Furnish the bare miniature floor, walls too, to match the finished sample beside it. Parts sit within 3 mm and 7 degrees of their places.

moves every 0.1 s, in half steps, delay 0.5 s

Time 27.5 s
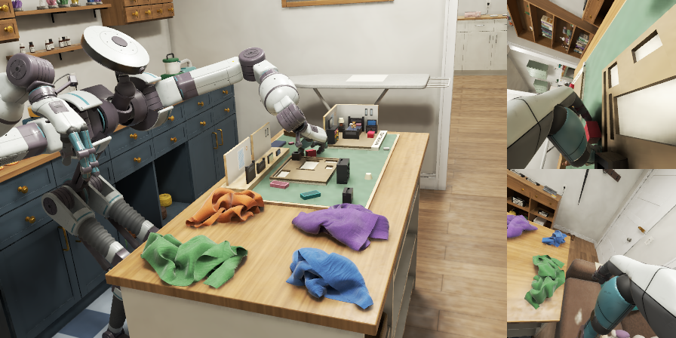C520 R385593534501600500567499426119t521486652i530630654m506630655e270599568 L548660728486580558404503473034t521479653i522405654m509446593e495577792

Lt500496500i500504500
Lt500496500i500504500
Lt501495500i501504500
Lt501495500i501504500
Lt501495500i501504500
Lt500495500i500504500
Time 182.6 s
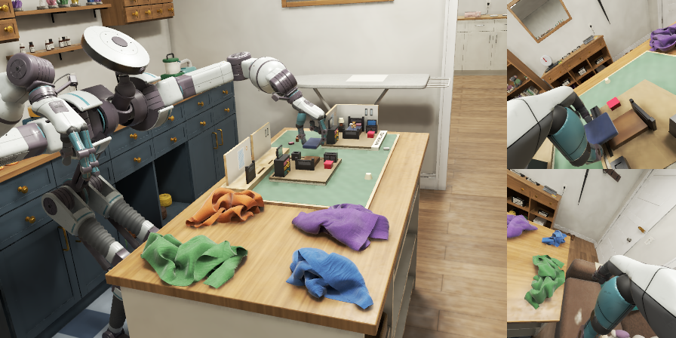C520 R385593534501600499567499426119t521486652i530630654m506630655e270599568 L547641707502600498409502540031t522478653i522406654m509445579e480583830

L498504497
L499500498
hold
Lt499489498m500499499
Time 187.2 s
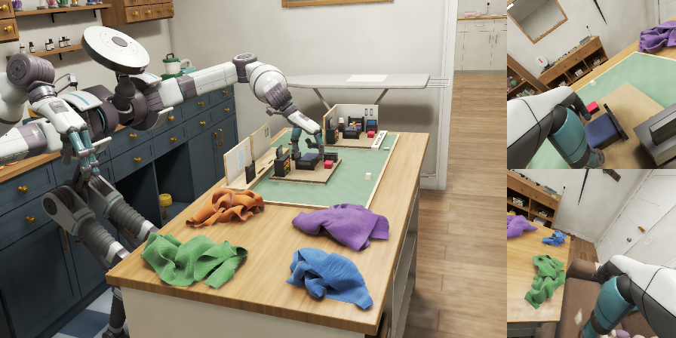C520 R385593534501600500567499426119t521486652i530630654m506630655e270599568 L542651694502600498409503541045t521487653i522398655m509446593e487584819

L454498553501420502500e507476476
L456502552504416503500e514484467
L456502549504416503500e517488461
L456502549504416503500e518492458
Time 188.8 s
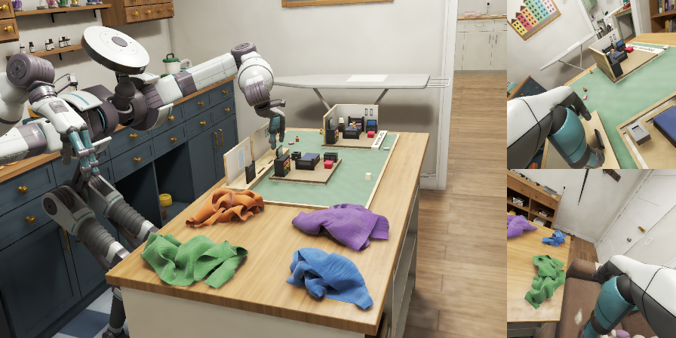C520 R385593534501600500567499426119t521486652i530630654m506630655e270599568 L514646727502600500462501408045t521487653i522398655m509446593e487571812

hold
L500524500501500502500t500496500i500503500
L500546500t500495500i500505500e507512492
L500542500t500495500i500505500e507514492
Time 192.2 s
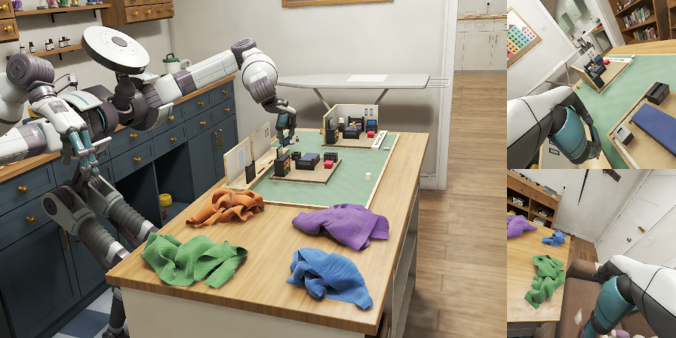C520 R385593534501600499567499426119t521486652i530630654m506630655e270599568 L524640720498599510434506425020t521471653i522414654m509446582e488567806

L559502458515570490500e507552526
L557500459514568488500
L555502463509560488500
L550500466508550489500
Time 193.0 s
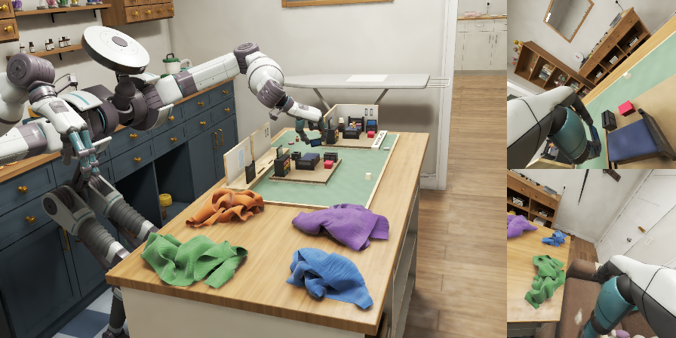C520 R385593534501600500567499426119t521486652i530630654m506630655e270599568 L551638702524592530404519520021t521471653i522414654m509444579e490571804

L502508499499504498500
L500504500
hold
hold
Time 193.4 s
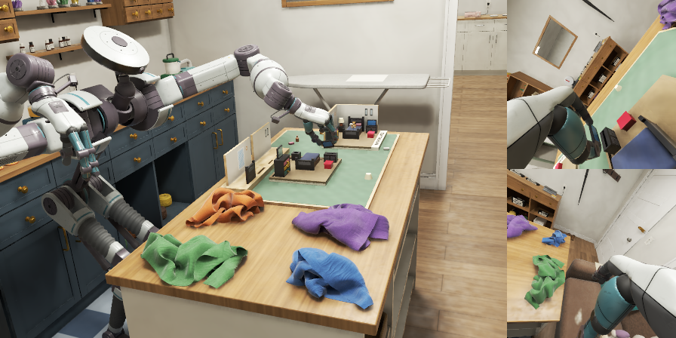C520 R385593534501600500567499426119t521486652i530630654m506630655e270599568 L560639696537589526413523544021t521471653i522414654m509444579e490574806

hold
L501508502497500502500
L499516503495500503500
L499518503
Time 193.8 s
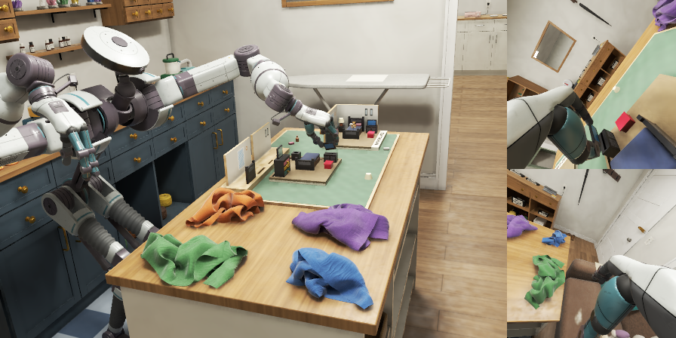C520 R384593534501600500567499426119t521486652i530630654m506630655e270599568 L560640696538589525415524546021t521471653i522414654m509444579e490574806

L500514500498500501500
L499506498497500502500
L499502498491500505500
L502498508478500510500
L508496518463500516500e478524560
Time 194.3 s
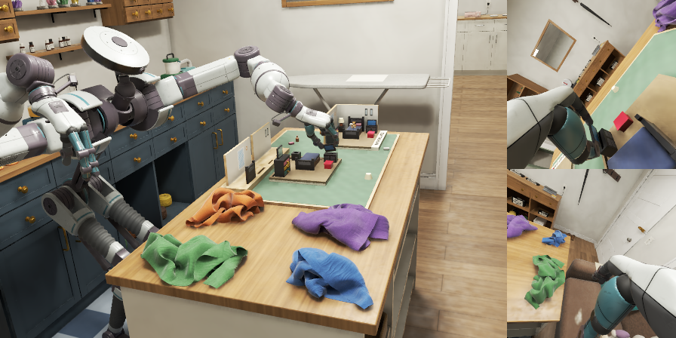C520 R385593534501600500567499426119t521486652i530630654m506630655e270599568 L560643696537590522414524546021t521471653i522414654m509444579e490576807

L510496526458500519500e472528573
L507498526461500517500e472530566
L503500519474500515500e480518543
L503504510487500514500
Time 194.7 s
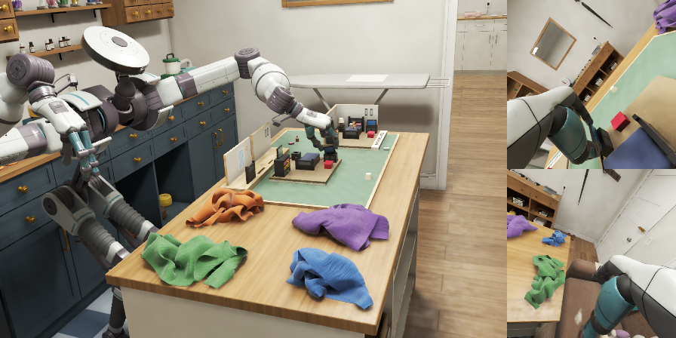C520 R385593534501600500567499426119t521486652i530630654m506630655e270599568 L560644695535592518414524545021t521471653i522414654m509444579e490577808

L508500498499500519500
L510508494507500526500
L514504492509500525500
L512506493509500520500
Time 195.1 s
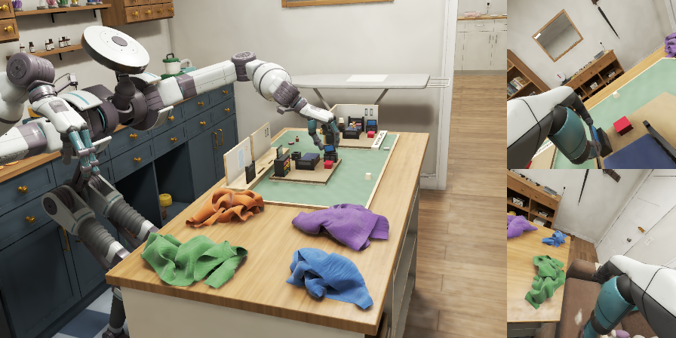C520 R385593534501600500567499426119t521486652i530630654m506630655e270599568 L561644700521597492410523538021t521471653i522414654m509444579e485583823

L508504498507500512500
L502500499
Lt502487498
hold
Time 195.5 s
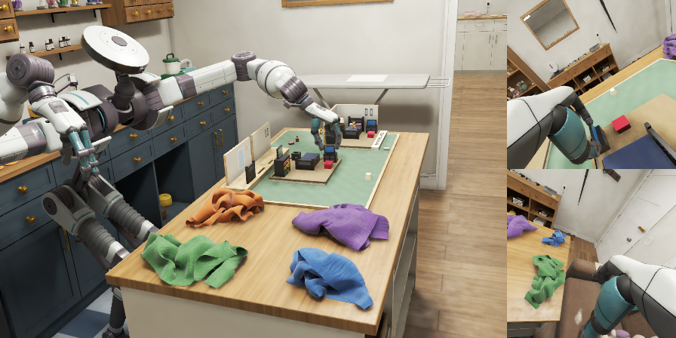C520 R384593534501600500567499426119t521486652i530630654m506630655e270599569 L562644699508599493408510538021t521471653i522414654m509444579e486582820

Lt502490498i502510498
Lt500497499i500503499
Lt499500500i500499500
Lt499501500
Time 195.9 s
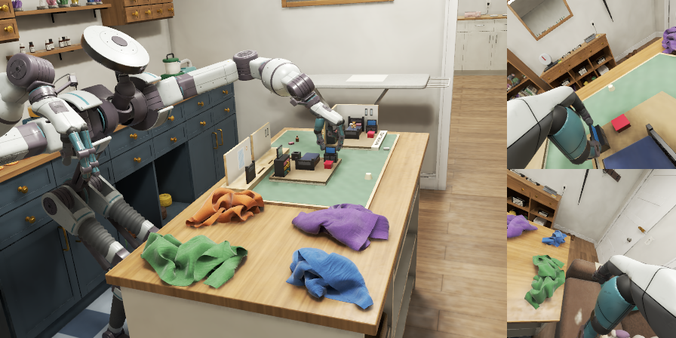C520 R385593534501600500567499426119t521486652i530630654m506630655e270599569 L563645699501600497408502538021t521471653i522414654m509444579e488580815

Li500499500
Lt500501500
Lt500503500i499497500
Lt500507500i499493500m500501504
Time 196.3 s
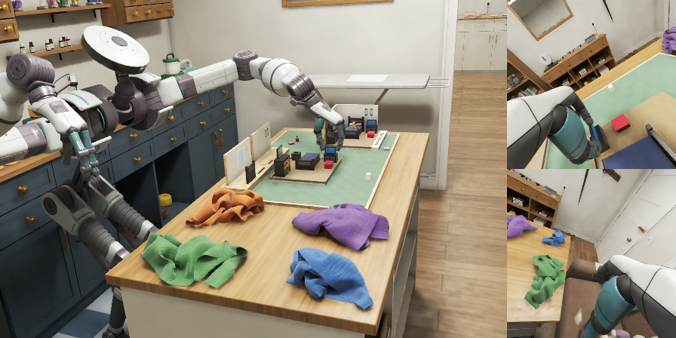C520 R385593534501600500567499426119t521486652i530630654m506630655e270599569 L563645699501600497408502538023t522472653i522413654m509444579e488580815

Lm500500507
Lt501504500m500500507
Lm500500508
Lm500501506
Lm500501506
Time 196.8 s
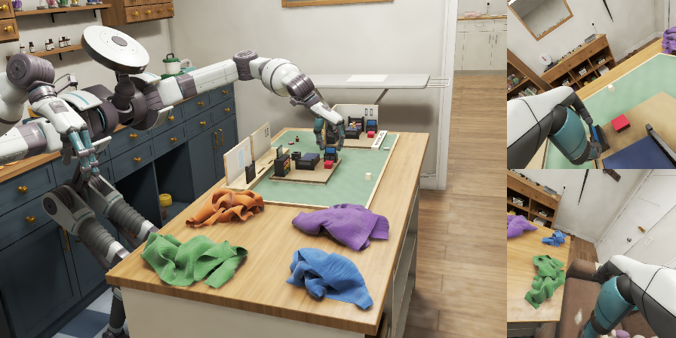C520 R385593534501600500567499426119t521486652i530630654m506630655e270599569 L563645699501600497408502538025t521474653i522411654m509444579e488580815

hold
hold
L500498500
L500494500
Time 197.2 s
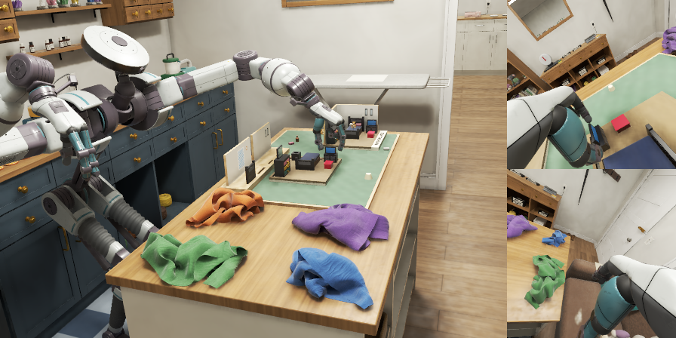C520 R385593534501600500567499426119t521486652i530630654m506630655e270599569 L563645699501600497408502538034t521479653i521405655m509445587e488580815

L500478500e497486499
L500462500e496480500
L500468500
hold
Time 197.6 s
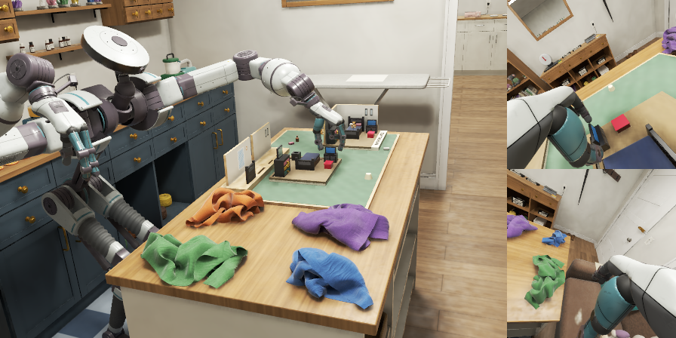C520 R385593534501600500567499426119t521486652i530630654m506630655e270599569 L563645699501600497408502538034t522480653i521405655m509446593e488580815

L500500500
hold
hold
Lt500503501i500495501
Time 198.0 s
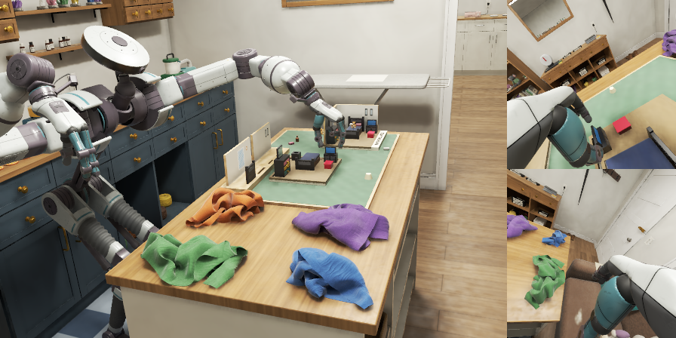C520 R385593534501600500567499426119t521486652i530630654m506630655e270599569 L563641699501600497408502538034t522480653i521405655m509446593e487578815

Lt499514502i499484502
Lt500524501i500477501
Lt501525499i501473497
Lt500521497i501482496
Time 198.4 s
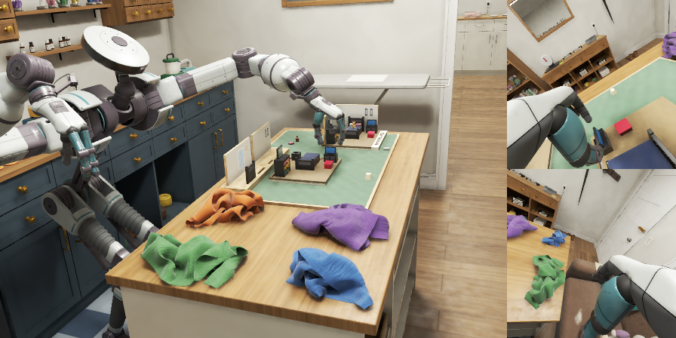C520 R385593534501600500567499426119t521486652i530630654m506630655e270599569 L563639699501600497408502538034t522480653i521405655m509446593e487578815

hold
Li500496499
hold
hold
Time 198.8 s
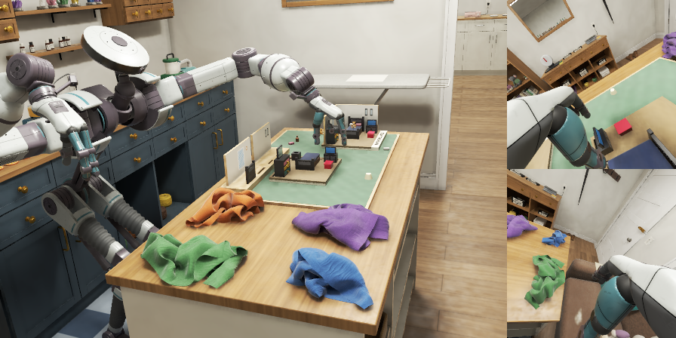C520 R385593534501600500567499426119t521486652i530630654m506630655e270599569 L563639699501600497408502538062t521497655i521385656m509446593e487578815

hold
L497498511500502500500t500499501i500502501
L494496522t501496501i500505501
L490500535500504500500t500493501i500508502
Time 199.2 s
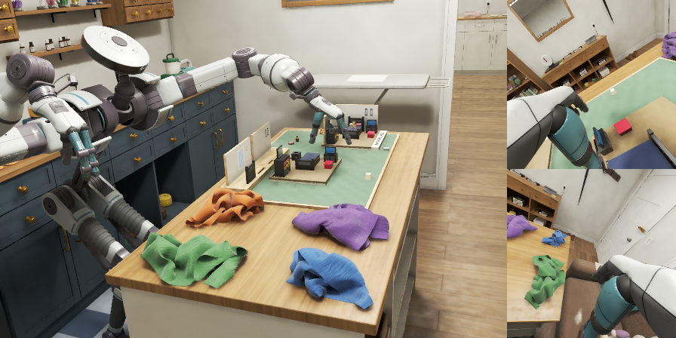C520 R385593534501600500567499426119t521486652i530630654m506630655e270599569 L563639699501600497408502538085t521513652i521370653m509446593e487578815

L488506544500506500500t500490501i500509501
L484512557500510500500t500489501i500510501
L481514565500510500500t500489500i500511500
L479516573500512500500t500489500i500510500e461518565
L477518574501514502500t500490500i500511500
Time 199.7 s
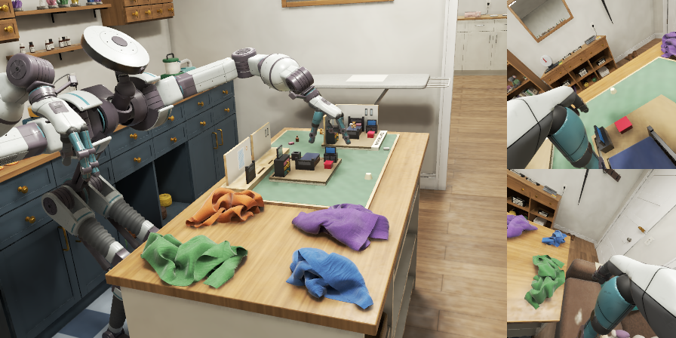C520 R385593534501600500567499426119t521486652i530630654m506630655e270599569 L563639701501600497408502539082t521512652i522373653m509446593e486578817

L476518575503516501500t500491498i500511494
L476518575502518499500t501490491i501511488
L474516576500518500500t502490485i503510483
L474516576501518502500t502490482i502508486
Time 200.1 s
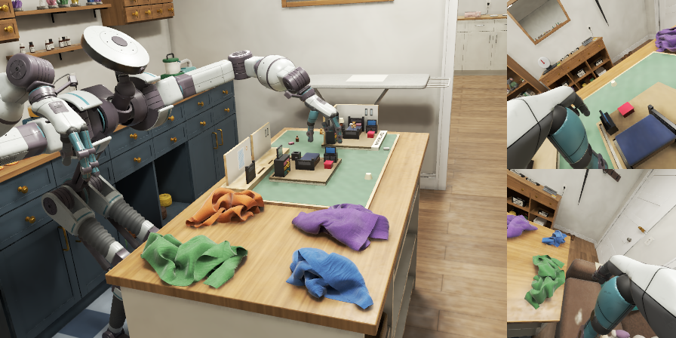C520 R385593534501600500567499426119t521486652i530630654m506630655e270599569 L559641712501600497411502545063t521499654i522386655m509446593e481582828

L473516575501518502500i502509492
L474518572501518502500t500493494i501509497
L473518575501518502500t500492498i501506499
L473518575501518502500t500493500i500502500
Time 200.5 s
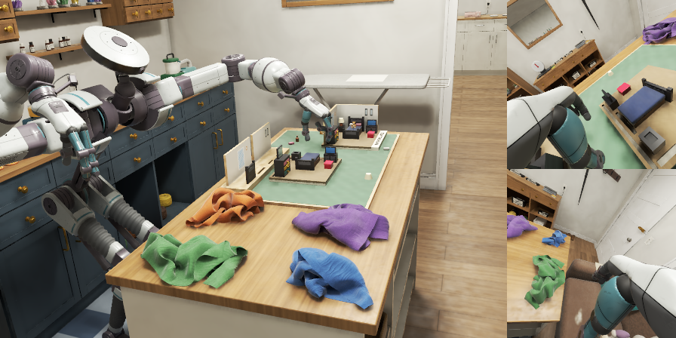C520 R385593534501600500567499426119t521486652i530630654m506630655e270599569 L555644728502600498416503555042t522486651i522401649m509446593e471587842

L473516575501516502500t500501500i500501500m500500499
L472516573501516502500t500501500m499500500
L472516573501514502500t500498500i500502500
L473516570501514502500m500500501
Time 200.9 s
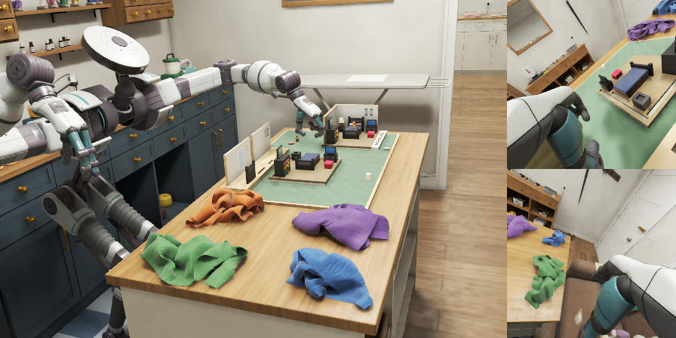C520 R385593534501600500567499426119t521486652i530630654m506630655e270599569 L549648744501600498424502565026t524475634i525413635m509446593e460594855

L475514562500512500500t500495500
L479512553500508500500t501498499i501503499m501500499
L483512544501506502500t500500499i500501500m500499500
L486514533i500501500e475514509
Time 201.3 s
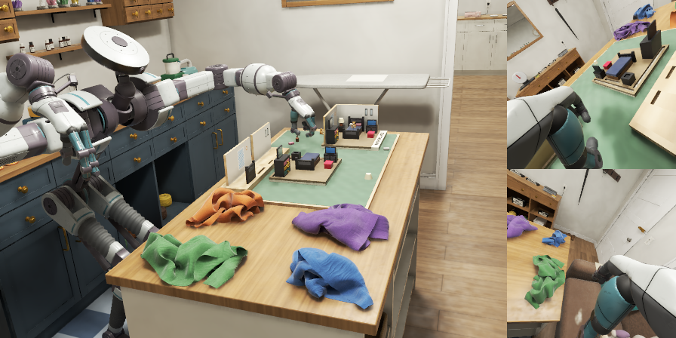C520 R385593534501600500567499426119t521486652i530630654m506630655e270599569 L543651759501600499433502574021t524472634i525416635m509446592e449600864

L493514520501502502500t500497499i500503499m500500498e485512506
L496510509500502500500t500499500i500499500m500501500e493506504
L499508503e496504500
L499506503m500500501
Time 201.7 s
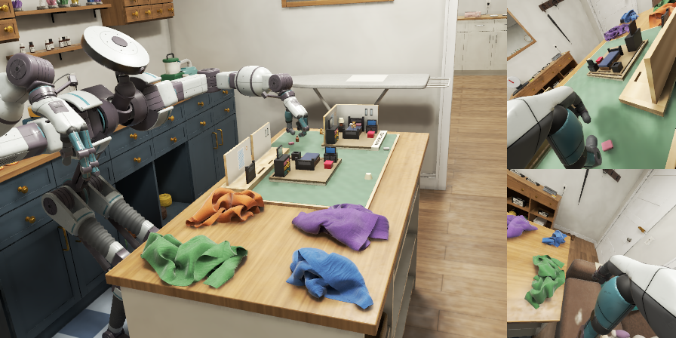C520 R385593534501600500567499426119t521486652i530630654m506630655e270599568 L537655774501600499440502580014t524467633i526418635m509446593e436604871

hold
hold
hold
L485522490501500502500
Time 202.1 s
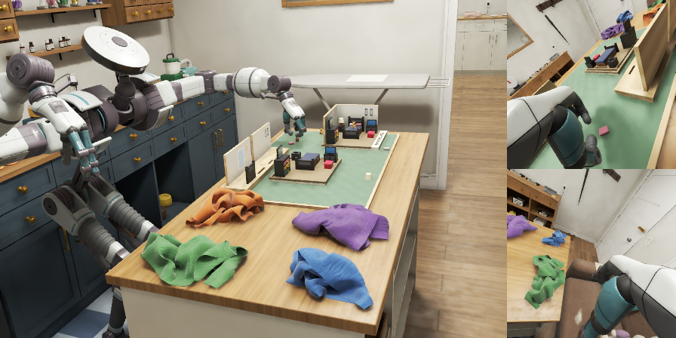C520 R385593534501600500567499426119t521486652i530630654m506630655e270599568 L536657778501600499441501581013t524466632i526420634m509446592e434606872

L473542481
L480540484
L493522492
L499510498498500501500
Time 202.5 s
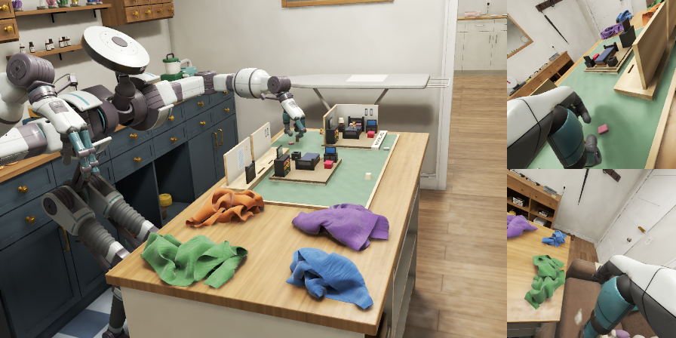C520 R385593534501600500567499426119t521486652i530630654m506630655e270599568 L536658778501600499441501581014t524466633i526417635m509446593e434606872

L500504500
hold
Li500500501
hold
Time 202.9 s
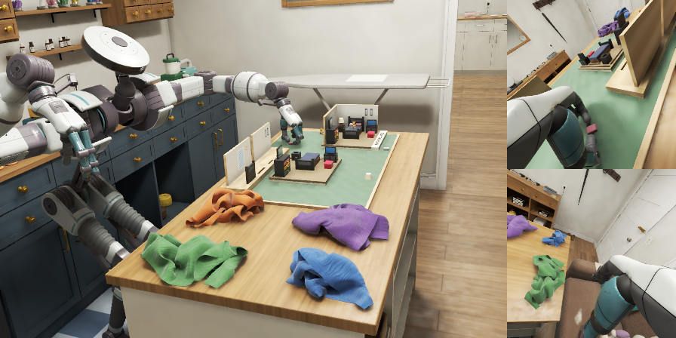C520 R385593534501600500567499426119t521486652i530630654m506630655e270599568 L532664776500600500441500581014t524466633i526417635m509446593e433607873

hold
Lt500497501i500502501
Lt500496501i500504501
Lt500496500
Lt500497500i501505500
Li501505500
Lt500498500i501505500
Lt500498500i500505500
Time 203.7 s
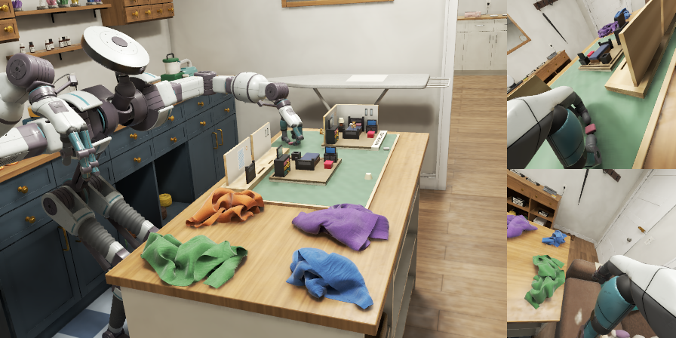C520 R385593534501600500567499426119t521486652i530630654m506630655e270599568 L532665775500600499441501581014t524466633i526418635m509446593e433607873

Lt500497500i500505500
Lt500497500i500505500
Lt500500499i500501500
Lt500499499i500502499m500500498
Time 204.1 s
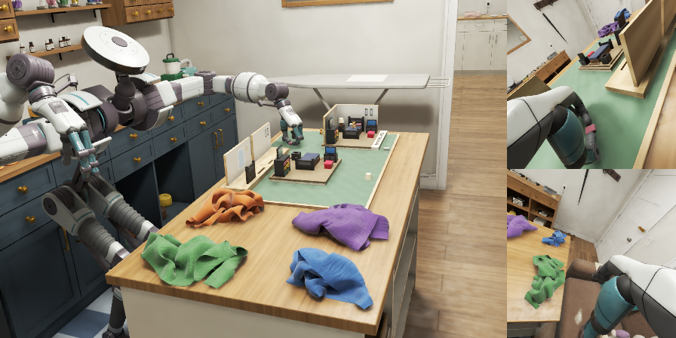C520 R385593534501600500567499426119t521486652i530630654m506630655e270599568 L532665775500600499441501581007t524462633i526422635m509446593e433607873

Lt500498498m500501496
L499496498t501496499i501504499
L502484492500502500500m500500496
L508474473500508500500m500500496
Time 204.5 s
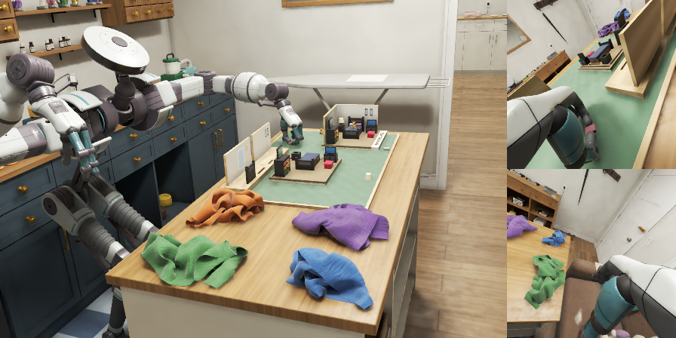C520 R384593534501600500567499426119t521486652i530630654m506630655e270599568 L532665775500600499441501581003t524460634i527426635m509446593e433607873

L514474447502514499500m500500496
L521478418502524499500m500500496
L527480396500536500500m500500496
L530478385500544500500
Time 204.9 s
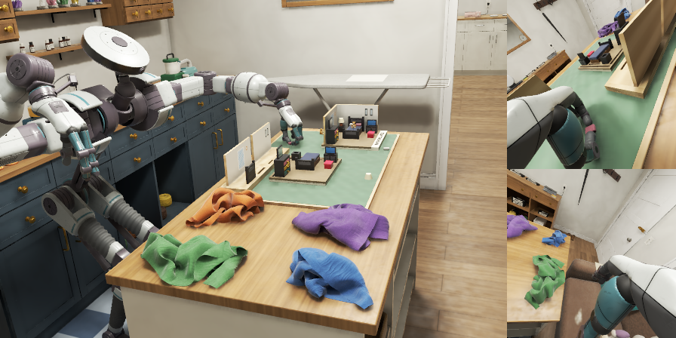C520 R385593534501600500567499426119t521486652i530630654m506630655e270599568 L532664775500600499441501581002t524460633i527427635m509447589e434607872

L532476381500548500500m500499498e604452415
L531476380500550500500e603454406
L531476380500552500500e600458396
L529478383500550500500e595472390
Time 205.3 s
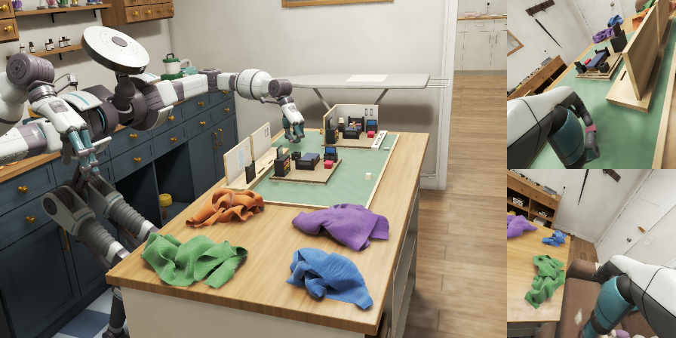C520 R384593534501600499567499426119t521486652i530630654m506630655e270599568 L535660765500600500450501587002t525459633i527427635m509446584e443603868

L530474385497546499500e583476390
L527480396497538499500e571484394
L524482411499530498500e558486403
L519488428500522500500
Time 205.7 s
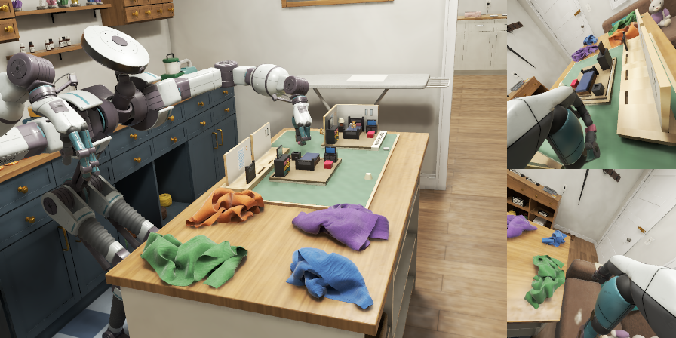C520 R385593534501600499567499426119t521486652i530630654m506630655e270599569 L541655740500600500482500598003t525459633i527427635m509445581e465593850

L515492441500516500500
L508502461500510500500
L505506481
L503508494
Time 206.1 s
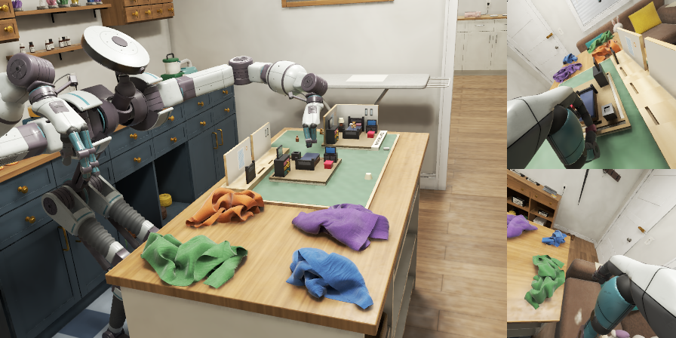C520 R385593534501600499567499426119t521486652i530630654m506630655e270599568 L547650716500600499516501599003t525459633i527427635m509445581e483588827

L501506497499500498500
hold
hold
hold
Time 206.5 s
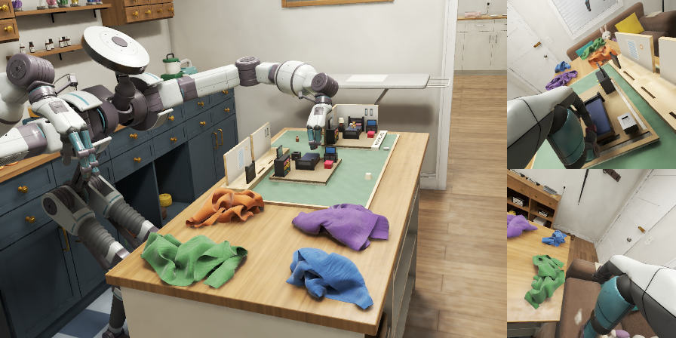C520 R385593534501600500567499426119t521486652i530630654m506630655e270599568 L550648703500600500529500596003t525459633i527427635m509445581e490587813

hold
hold
hold
hold
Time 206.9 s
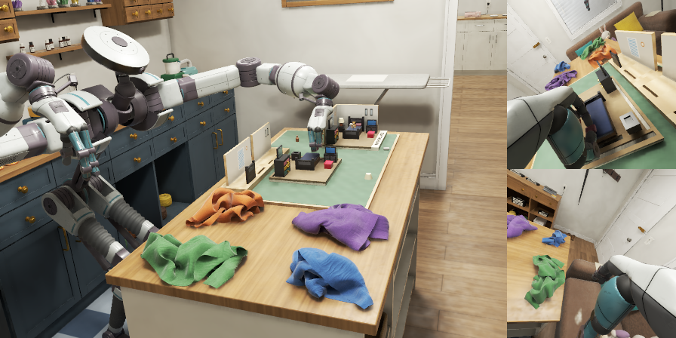C520 R385593534501600500567499426119t521486652i530630654m506630655e270599568 L550650702500600499529501596003t525459633i527427635m509445581e491588812

hold
L500508500502500503500
L502516499503500505500
L502518499
L503512501
L501506502
L498504501
hold
L500502500
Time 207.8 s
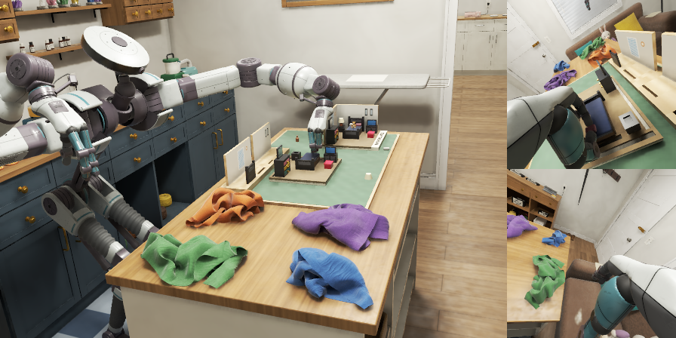C520 R384593534501600500567499426119t521486652i530630654m506630655e270599568 L550651702498600500529500596003t525459633i527427635m509445581e491588811

hold
hold
L500498500t500498499
Lt500499500i500501500
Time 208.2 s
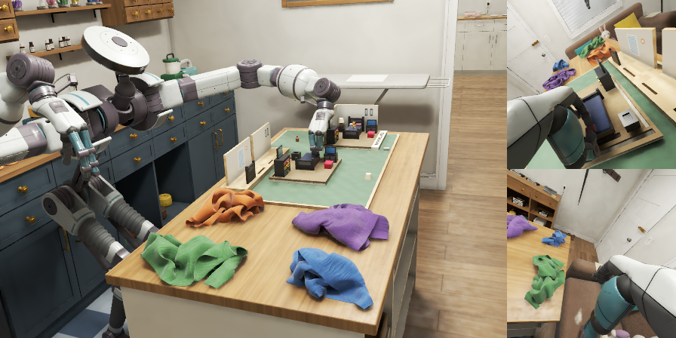C520 R385593534501600500567499426119t521486652i530630654m506630655e270599568 L550653702498600500529500596003t525459633i527427635m509445581e491589811

L500498500t500501500i500499500
L500498500
Lt500501500i500499500
L500496500t500501500i500499500
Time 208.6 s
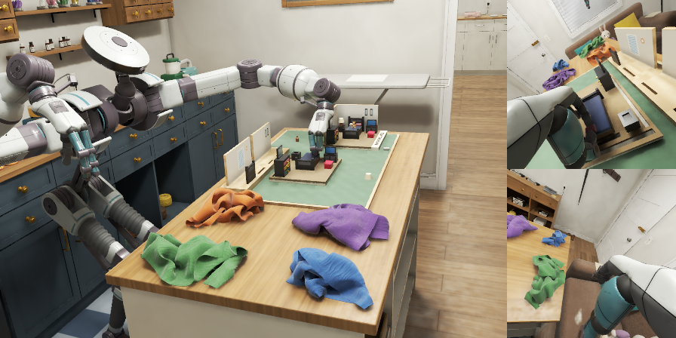C520 R385593534501600500567499426119t521486652i530630654m506630655e270599568 L550653702498600501529500596003t525459633i527427635m509445581e491589811

L500480500t500503500i499497500e501488497
L500462500t500507500i499492499m500500503e499476498
L500440500t500506500m500500507
L500432500t500503500i499495500m500501509
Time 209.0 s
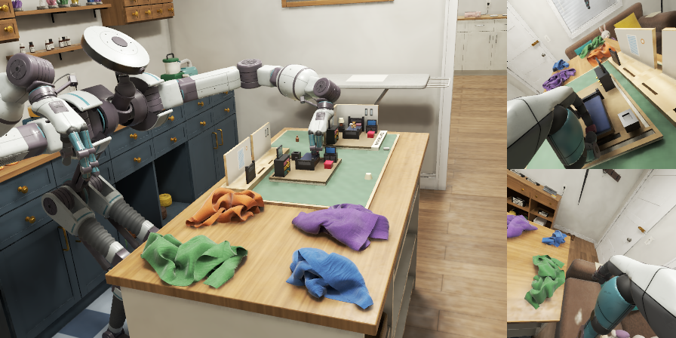C520 R385593534501600500567499426119t521486652i530630654m506630655e270599568 L550653702498600501529500596005t524461634i527426636m509445581e491589811

L500452500m500500507
L500484500501500502500m500500505
L500500500
hold
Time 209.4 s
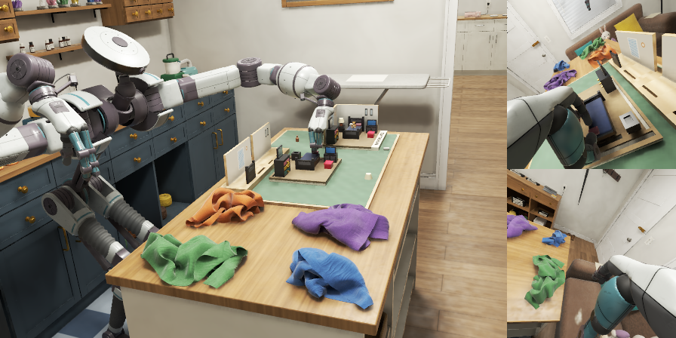C520 R385593534501600500567499426119t521486652i530630654m506630655e270599568 L551649702498600500529500596009t524464633i526423635m509445582e491587811

Lm500500501
B501502500
B502506500
B504510500
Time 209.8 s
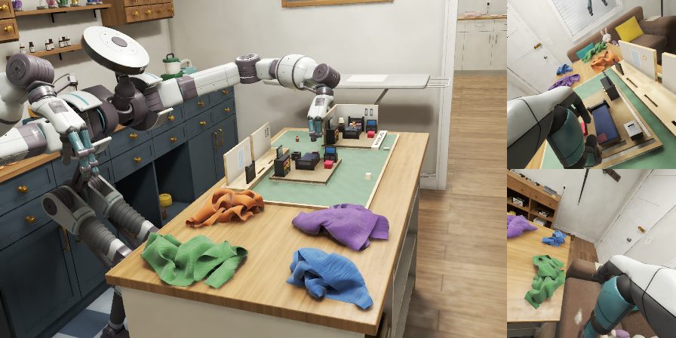C520 R384593534501600500567499426119t521486652i530630654m506630655e270599568 L550639702498600501529500596014t524467633i526418635m509446591e491584811

B506515500
B507519500
B509522500
B510525500
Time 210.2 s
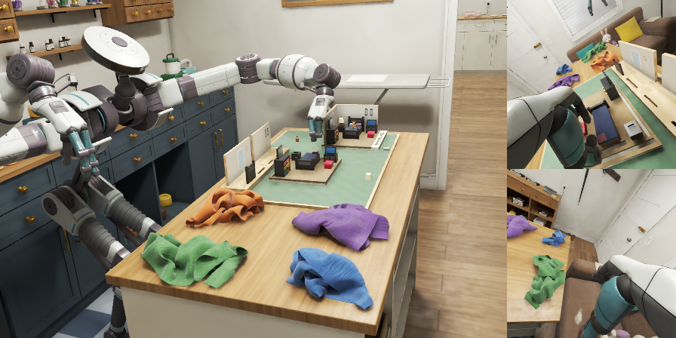C520 R385593534501600500567499426119t521486652i530630654m506630655e270599569 L550639702498600501529500596014t524467633i526418635m509446593e491584811

B512528500
B513531500
B514534500
B514536500
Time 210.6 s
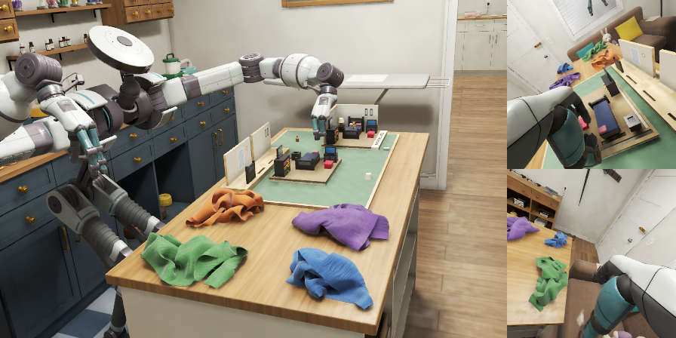C520 R389593538501600500567499426119t521486652i530630654m506630655e275599573 L555639706498600501529500596014t524467633i526418635m509446593e495584815

B515538500
B515539500
B516539500
B516539500
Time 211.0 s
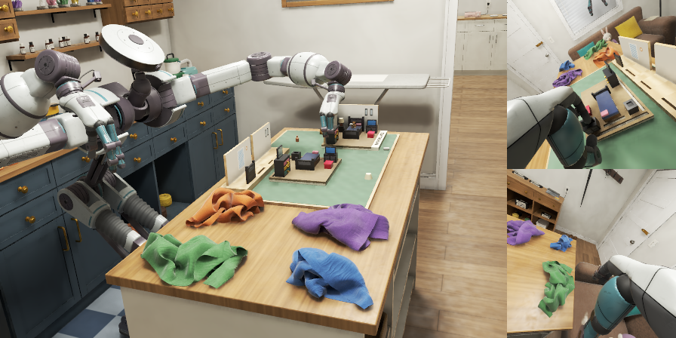C520 R399593546501600500567499426119t521486652i530630654m506630655e284599581 L564639715498600501529500596014t524467633i526418635m509446593e505584823

B516539500
B515538499
B515537499
B514536500
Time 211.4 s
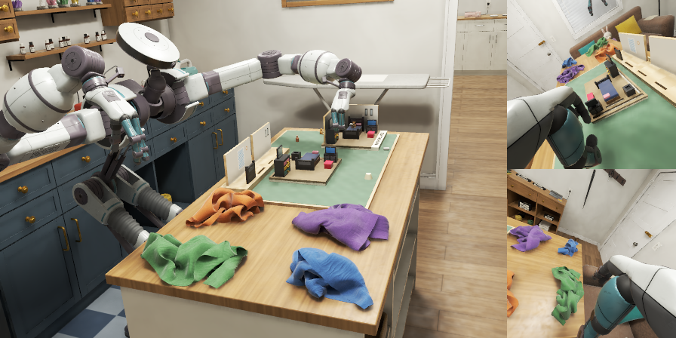C520 R411593558501600500567499426119t521486652i530630654m506630655e297599592 L577639726498600501529500596014t524467633i526418635m509446593e517584834

B514534500
B513531500
B511528500
B510524500
